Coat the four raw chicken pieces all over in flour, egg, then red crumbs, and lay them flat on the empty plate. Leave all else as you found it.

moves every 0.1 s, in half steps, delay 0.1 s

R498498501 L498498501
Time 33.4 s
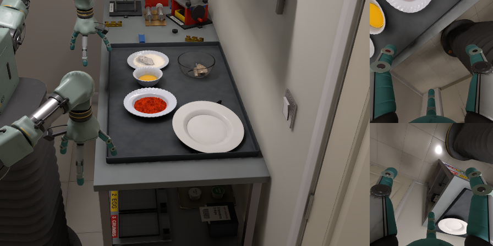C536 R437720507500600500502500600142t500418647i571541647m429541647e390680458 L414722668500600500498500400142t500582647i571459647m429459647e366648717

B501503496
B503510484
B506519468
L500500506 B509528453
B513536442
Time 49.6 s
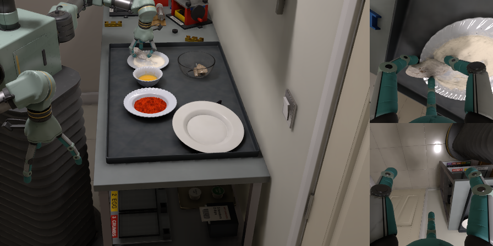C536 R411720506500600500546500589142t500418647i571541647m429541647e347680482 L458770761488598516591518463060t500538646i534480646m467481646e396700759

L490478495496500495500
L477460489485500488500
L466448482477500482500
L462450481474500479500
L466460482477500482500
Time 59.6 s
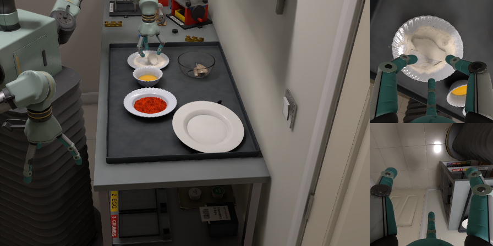C536 R411720506500600500546500589142t500418647i571541647m429541647e347680482 L468760746501600500598499479066t500541647i535479647m464480647e402676756

L532532527502578499500
L530540526502572499500
L521544518502552499500
L510542511502530499500
L503534503t500496500i496502500m504502500
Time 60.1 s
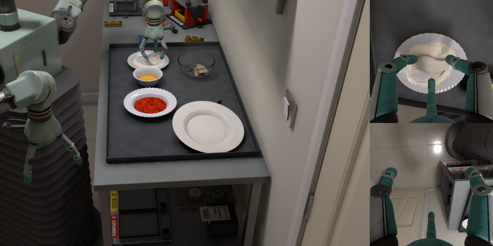C536 R411720506500600500546500589142t500418647i571541647m429541647e347680482 L474767750501600501580500440066t500541647i535479647m464480647e409679756

L498520501t500495500i495503500m505502500
L497510499t500495500m505502500
Lt500495500i495503500m505503500
Lt500495500i495503500m505503500
Lt500495500i495503500m505503500
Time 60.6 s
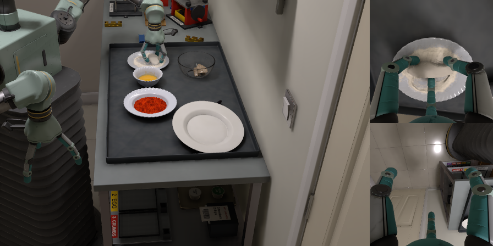C536 R411720506500600500546500589142t500418647i571541647m429541647e347680482 L474771751501600501576500435055t500535647i531482647m469482647e411680755

Lt500495500i495503500m505503500
Lt500495500i494503500m506503500
Lt500494500i494503499m506503499
Lt500494500i493503499m507504499
Lt500494500i493503499m507504499
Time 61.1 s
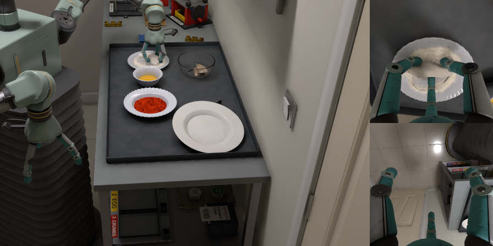C536 R411720506500600500546500589142t500418647i571541647m429541647e347680482 L474771751501600501576500435044t500528647i526485648m473485648e411680755

Lt500494499
Lt500493499i493503499m502501499
Li497501499
Lt500494500
Lt500494500
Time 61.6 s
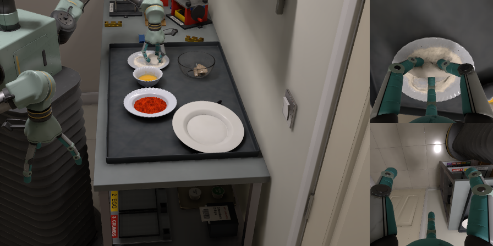C536 R411720506500600500546500589142t500418647i571541647m429541647e347680482 L474771751501600501576500435037t500522647i523487648m473485648e411680755

Lt500494499m503501499
Lt500493499
Lt500493499
Lt500493499
Lt500497499i496502499
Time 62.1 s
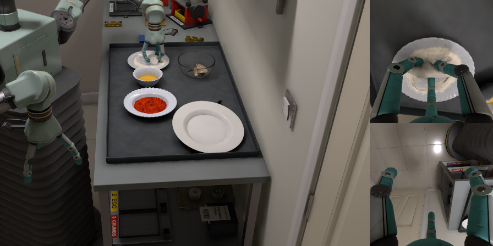C536 R411720506500600500546500589142t500418647i571541647m429541647e347680482 L474772751501600501576500435034t500516648i524487648m472484648e411680755

Lt500496498i493504498m507504498
Lt500496498m508504498
hold
hold
L497500499
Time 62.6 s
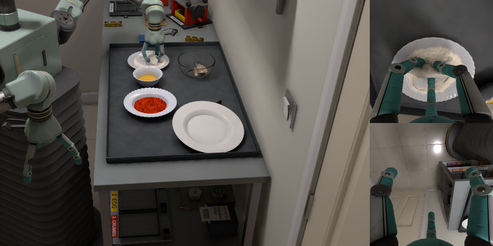C536 R411720506500600500546500589142t500418647i571541647m429541647e347680482 L474772751501600501576500435030t500513647i522489647m473484648e411680755

hold
hold
hold
hold
hold
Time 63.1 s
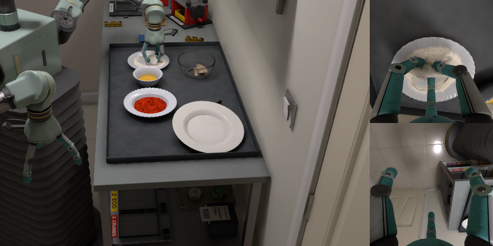C536 R411720506500600500546500589142t500418647i571541647m429541647e347680482 L474772751501600501576500435029t500512647i522489647m473484647e411680755

hold
hold
hold
L500498500
L505498503
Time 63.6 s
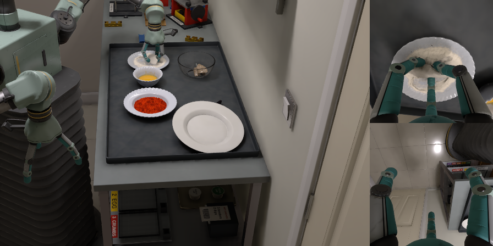C536 R411720506500600500546500589142t500418647i571541647m429541647e347680482 L474772751501600501576500435028t500512646i521489647m474485647e411680755

L509496503
L510496505
hold
L493496498e494504502
L480496492
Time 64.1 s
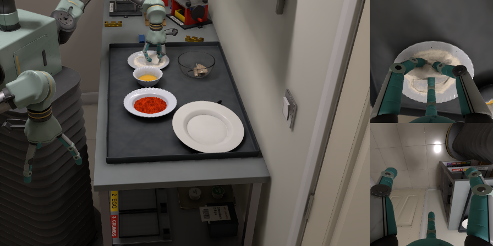C536 R411720506500600500546500589142t500418647i571541647m429541647e347680482 L476772751501600501576500435028t500512646i521489647m474485647e412681755

L473492490
L474484492
L481458494
L489432493
L494410477500502500500m506503498
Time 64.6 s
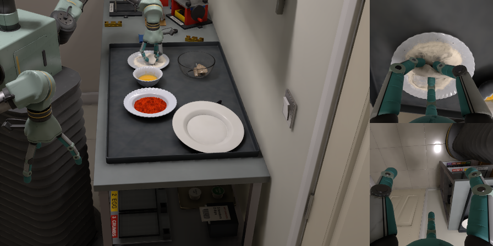C536 R411720506500600500546500589142t500418647i571541647m429541647e347680482 L472770750501600501576500435028t500512646i521489647m474485647e409680756

L496408451500504500500t500498499
L497428415500508500500e499482496
L495454386498512501500e516500497
L497478364498514501500
L498490355498516501500
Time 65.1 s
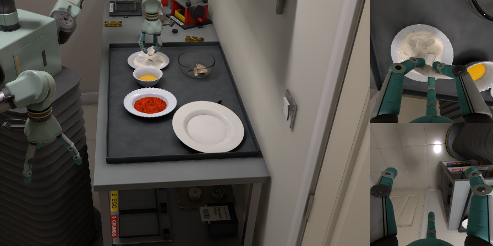C536 R411720506500600500546500589142t500418647i571541647m429541647e347680482 L472755739501600501574500433027t500512646i521489647m474485647e406674755

L497496353498516501500
L496496356498516501500
L496498368498514501500
L496504387500512500500
L495520423
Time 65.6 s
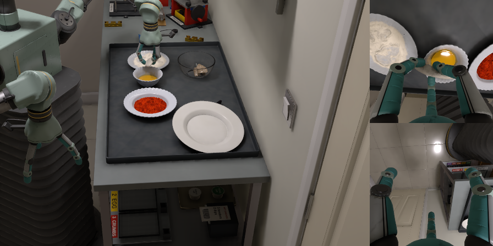C536 R411720506500600500546500589142t500418647i571541647m429541647e347680482 L472754710501600500566500425027t500512646i521489647m474485647e418680753

L496540457
L498558482
L498566494
L497558499
L498546501
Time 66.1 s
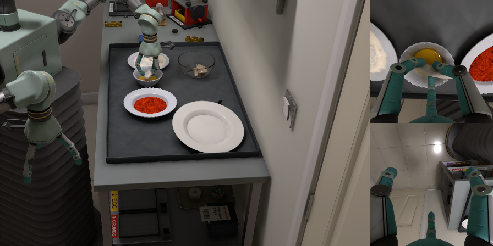C536 R411720506500600500546500589142t500418647i571541647m429541647e347680482 L472762700501600501564500423027t500512646i521489647m474485647e426686751

L497534499
L497524499
L498518501
L498512501
hold
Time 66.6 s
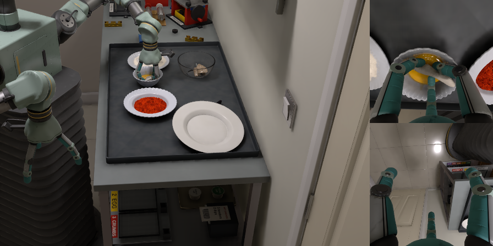C536 R411720506500600500546500589142t500418647i571541647m429541647e347680482 L472770700501600500564500423027t500511646i521489647m474486647e428688751

hold
hold
hold
hold
hold
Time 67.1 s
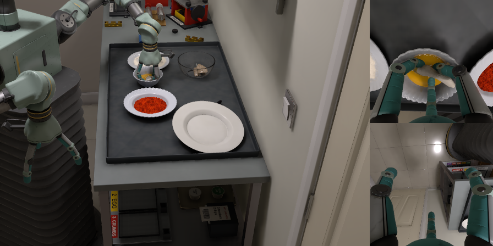C536 R411720506500600500546500589142t500418647i571541647m429541647e347680482 L472771700501600500564500423026t500511646i521490647m474486647e428688750

L498494501
L498486501
L498468501
L497448499e489496506
L496422495
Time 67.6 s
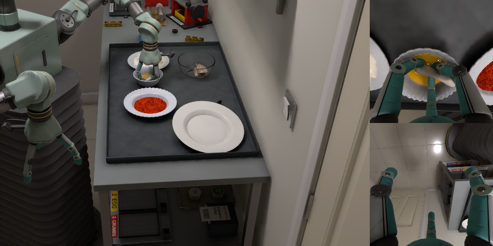C536 R411720506500600500546500589142t500418647i571541647m429541647e347680482 L472769700501600500564500423026t500511646i521490647m474486647e428688751

L497410486500502500500
L504422456500506500500
L514446422500510500500
L521472387500514500500
L527488366500514500500
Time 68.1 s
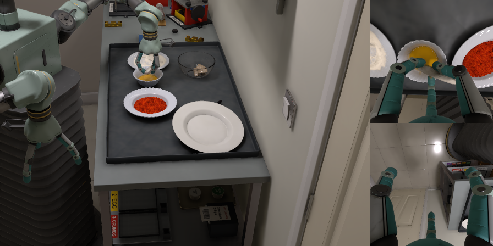C536 R411720506500600500546500589142t500418647i571541647m429541647e347680482 L472755695501600500562500421026t500511646i521490647m474486647e429689750

L528494356500516500500
L526498352500516500500
L522506360500516500500
L521520375500514500500
L514544409500510500500
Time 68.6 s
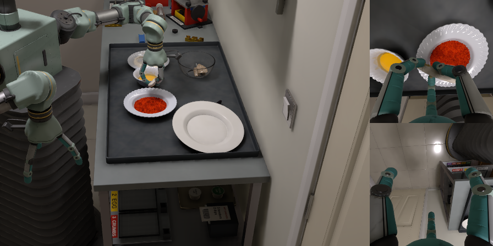C536 R411720506500600500546500589142t500418647i571541647m429541647e347680482 L478755667501600500553500415026t500511646i521490647m475486647e454709732

L509564444
L502576476
L500574494
L504556499
L506534500
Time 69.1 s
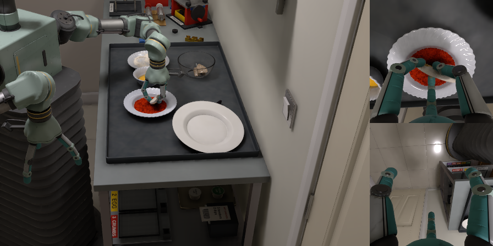C536 R411720506500600500546500589142t500418647i571541647m429541647e347680482 L481766655500600501549500413026t500511646i521490647m475486647e460719721

hold
L498506501
L484500501
L471500501
L467498503
